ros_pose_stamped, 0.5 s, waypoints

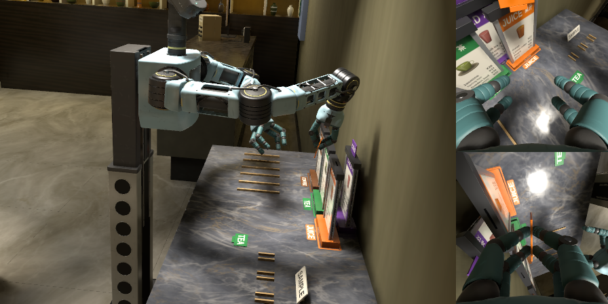R 550 -92 307, -21 18 -96, -96 17 24, 0, tips 18 -8 130, 19 6 130, -19 6 131, -19 -8 131. L 403 10 240, 51 -49 -71, -70 -72 0, 63, tips 19 40 123, 19 -40 124, -19 -40 124, -19 40 124. Base. Camera 409 -1577 782, -10 94 -34, 99 12 5
right_pose: {position: {x: 0.5504, y: -0.0915, z: 0.3067}, orientation: {x: 0.629, y: -0.764, z: -0.139, w: 0.024}}
right_gripper: {position: 0.0000}
right_thumb: {thumb_x: 0.0181, thumb_y: -0.0076, thumb_z: 0.1299}
right_index: {index_x: 0.0186, index_y: 0.0061, index_z: 0.1302}
right_middle: {middle_x: -0.0186, middle_y: 0.0060, middle_z: 0.1309}
right_ring: {ring_x: -0.0186, ring_y: -0.0075, ring_z: 0.1308}
left_pose: {position: {x: 0.4031, y: 0.0095, z: 0.2404}, orientation: {x: 0.856, y: -0.347, z: 0.354, w: 0.144}}
left_gripper: {position: 0.0631}
left_thumb: {thumb_x: 0.0188, thumb_y: 0.0397, thumb_z: 0.1233}
left_index: {index_x: 0.0186, index_y: -0.0396, index_z: 0.1237}
left_middle: {middle_x: -0.0186, middle_y: -0.0399, middle_z: 0.1240}
left_ring: {ring_x: -0.0186, ring_y: 0.0399, ring_z: 0.1236}
base: {forward: 0.0000, left: 0.0000, turn_left: 0.000}

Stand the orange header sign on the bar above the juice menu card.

right_pose: {position: {x: 0.6104, y: -0.1283, z: 0.3191}, orientation: {x: 0.719, y: -0.695, z: -0.005, w: -0.001}}
right_thumb: {thumb_x: 0.0181, thumb_y: 0.0033, thumb_z: 0.1249}
right_index: {index_x: 0.0186, index_y: -0.0099, index_z: 0.1213}
right_middle: {middle_x: -0.0186, middle_y: -0.0129, middle_z: 0.1199}
right_ring: {ring_x: -0.0186, ring_y: 0.0113, ring_z: 0.1211}
left_gripper: {position: 0.0628}
left_thumb: {thumb_x: 0.0188, thumb_y: 0.0396, thumb_z: 0.1234}
left_index: {index_x: 0.0186, index_y: -0.0390, index_z: 0.1237}
left_middle: {middle_x: -0.0186, middle_y: -0.0393, middle_z: 0.1235}
left_ring: {ring_x: -0.0186, ring_y: 0.0398, ring_z: 0.1235}
